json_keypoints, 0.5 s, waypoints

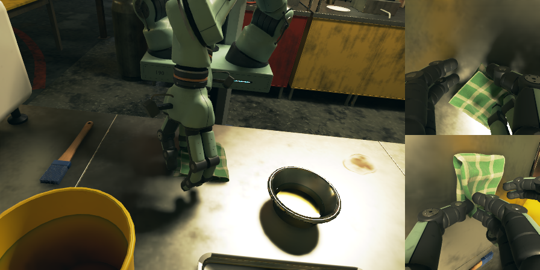R 662 -21 834, 58 0 -82, 81 1 58, 0, tips 0 -9 177, 15 9 178, -15 9 178. L 754 -30 828, 20 -1 -98, -74 -66 -14, 48, tips 0 36 176, 15 -35 178, -15 -36 179. Camera 1142 -2 1210, -80 1 -60, -5 99 9
{"right": {"points": [592.3, -21.3, 931.4, 653.7, -21.1, 827.8, 670.0, -20.9, 839.4], "thumb": [0.0, -9.1, 176.7], "index": [15.2, 8.5, 178.0], "middle": [-15.2, 8.8, 178.2]}, "left": {"points": [729.4, -28.5, 945.2, 728.5, -52.5, 822.7, 778.8, -7.2, 832.6], "thumb": [0.0, 35.6, 176.1], "index": [15.2, -35.1, 178.4], "middle": [-15.2, -35.7, 178.6]}}

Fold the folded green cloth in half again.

{"right": {"points": [603.0, -21.0, 937.3, 651.7, -20.9, 826.2, 681.7, -20.8, 845.0], "thumb": [0.0, -20.4, 176.2], "index": [15.2, 17.9, 177.5], "middle": [-15.2, 18.6, 177.8]}, "left": {"points": [729.6, -29.4, 941.0, 727.7, -53.4, 818.0, 780.7, -5.6, 829.0], "thumb": [0.0, 38.8, 177.1], "index": [15.2, -35.2, 178.4], "middle": [-15.2, -35.8, 178.5]}}
